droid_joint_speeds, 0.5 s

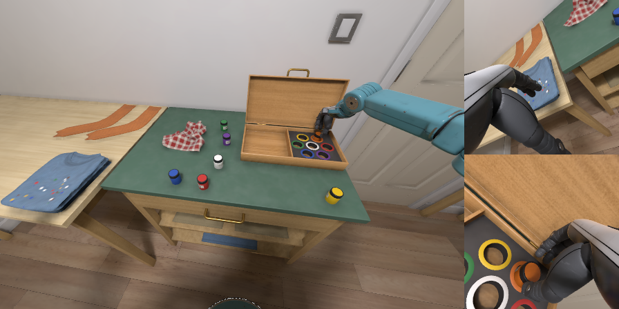R joints 100 53 -94 64 71 -51 34, 683 -451 73, 0 0 -100, 97 -26 0, 43, tips 15 18 124, 21 76 125, 4 76 125. L joints -22 56 80 133 86 -101 10, 312 474 200, 0 0 -100, -100 0 0, 96, tips 15 12 123, 21 -106 124, 4 -106 125. Torso joints 212. Base. Head -7 45. Camera 190 -10 468, 70 -9 -70, -12 -99 0

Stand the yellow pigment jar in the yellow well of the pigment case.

[0.21, 0.33, -0.12, 0.89, -0.43, -0.53, 1.04, 0.44, 0.001, -0.011, 0.000, 0.000, 0.010, 0.000, 0.000, 0.010, 0.000, 0.00, 0.00, 0.00, 0.00, 0.00, 0.00, 0.00, 0.00, 0.000, 0.000, 0.000, 0.000, 0.000, 0.000, 0.000, 0.000, 0.000, 0.001, 0.000, 0.000, 0.000, 0.00, 0.00]
